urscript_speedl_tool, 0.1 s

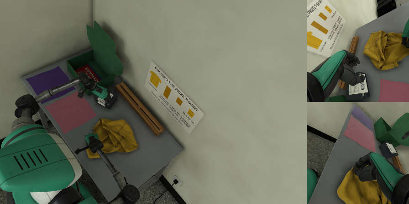R -114 1505 617, 2 100 -1, -41 1 91, 0, tips 19 48 121, 24 60 126, 4 54 124, -13 52 122, -28 54 109. L -70 1358 854, 5 100 5, -97 3 24, 42, tips 15 -18 125, 21 -75 126, 4 -75 125, -13 -76 122, -27 -77 109. Base. Camera 1534, 16 82 54, 98 -19 0

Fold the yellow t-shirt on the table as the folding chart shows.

speedl(in_tool([-0.001, -0.011, -0.003, -0.04, 0.02, 0.07]), a=5) # right
rq_move(255) # right
set_thumb([0.000, 0.000, 0.000]) # right
set_index([0.000, 0.000, 0.000]) # right
set_middle([0.000, 0.000, 0.000]) # right
set_ring([0.000, -0.020, 0.000]) # right
set_little([0.000, 0.000, 0.000]) # right
speedl(in_tool([0.000, 0.000, 0.000, 0.00, 0.00, 0.00]), a=5) # left
rq_move(143) # left
set_thumb([0.000, 0.000, 0.000]) # left
set_index([0.000, 0.000, 0.000]) # left
set_middle([0.000, 0.000, 0.000]) # left
set_ring([0.000, 0.000, 0.000]) # left
set_little([0.000, 0.000, 0.000]) # left
set_base([0.000, 0.000, 0.00])
